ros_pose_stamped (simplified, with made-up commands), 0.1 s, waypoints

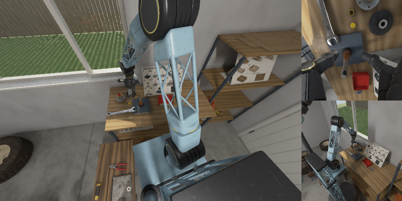R 621 134 183, 1 0 -100, 90 -44 1, 55, tips 0 -45 176, 30 125 157, 0 34 178, -30 122 159. Camera 10 179 855, 57 -20 -80, -33 -94 0
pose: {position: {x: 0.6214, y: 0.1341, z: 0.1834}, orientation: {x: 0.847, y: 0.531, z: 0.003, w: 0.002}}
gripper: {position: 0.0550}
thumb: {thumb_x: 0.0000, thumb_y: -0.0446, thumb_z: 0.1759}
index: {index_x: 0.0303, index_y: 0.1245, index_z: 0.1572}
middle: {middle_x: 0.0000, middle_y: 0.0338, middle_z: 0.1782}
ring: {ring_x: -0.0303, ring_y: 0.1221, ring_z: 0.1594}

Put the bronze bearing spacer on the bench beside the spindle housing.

pose: {position: {x: 0.6043, y: 0.1155, z: 0.2004}, orientation: {x: 0.845, y: 0.535, z: -0.001, w: 0.005}}
gripper: {position: 0.0453}
thumb: {thumb_x: 0.0000, thumb_y: -0.0386, thumb_z: 0.1750}
index: {index_x: 0.0303, index_y: 0.1231, index_z: 0.1582}
middle: {middle_x: 0.0000, middle_y: 0.0224, middle_z: 0.1752}
ring: {ring_x: -0.0303, ring_y: 0.1228, ring_z: 0.1582}
